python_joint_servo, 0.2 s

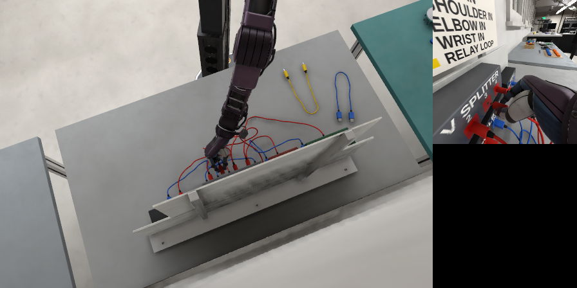R joints -17 87 -80 81 13 -46 -118, 14 -684 1007, 34 -57 -75, -85 -52 0, 3, tips 15 28 105, 13 49 106, 6 38 52, -8 36 47, -18 35 43. Torso joints 924. Base. Camera 54 -929 2058, -6 30 -95, 99 15 -2
arm.servo_j([-0.293, 1.512, -1.390, 1.413, 0.229, -0.806, -2.062])
arm.gripper.move(0.003)
arm.move_thumb(0.015, 0.028, 0.105)
arm.move_index(0.013, 0.049, 0.106)
arm.move_middle(0.006, 0.038, 0.052)
arm.move_ring(-0.008, 0.036, 0.047)
arm.move_little(-0.018, 0.035, 0.043)
torso.move(0.924)
base.move(0.000, 0.000, 0.000)

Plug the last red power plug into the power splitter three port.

arm.servo_j([-0.289, 1.511, -1.387, 1.399, 0.233, -0.794, -2.072])
arm.gripper.move(0.000)
arm.move_thumb(0.015, 0.040, 0.101)
arm.move_index(0.015, 0.037, 0.102)
